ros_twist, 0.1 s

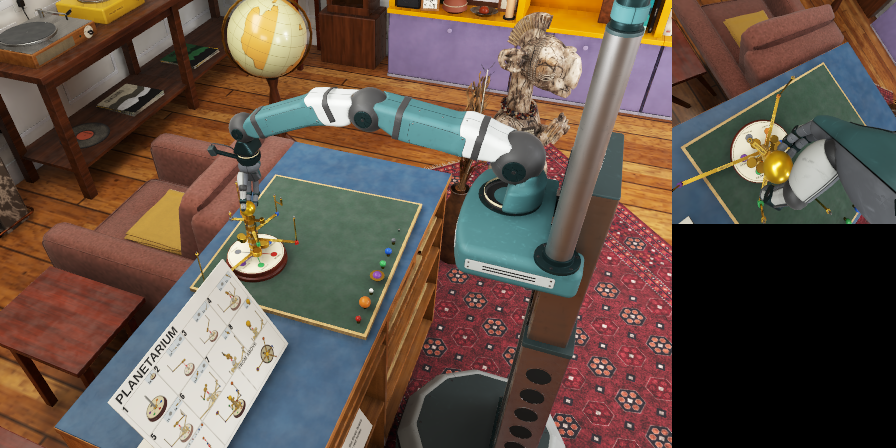R 743 42 227, -14 59 -80, 19 -78 -60, 51, tips 15 14 124, 23 80 125, 6 80 125. Base. Camera 12 1090 1241, 30 -69 -66, -93 -37 -4

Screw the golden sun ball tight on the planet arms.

twist: {linear: {x: 0.004, y: -0.003, z: 0.000}, angular: {x: -0.13, y: -0.22, z: 2.04}}
gripper: {position: 0.051}
thumb: {thumb_x: 0.000, thumb_y: 0.000, thumb_z: 0.000}
index: {index_x: 0.000, index_y: 0.000, index_z: 0.000}
middle: {middle_x: 0.000, middle_y: 0.000, middle_z: 0.000}
cmd_vel: {linear: {x: 0.000, y: 0.000}, angular: {z: 0.00}}
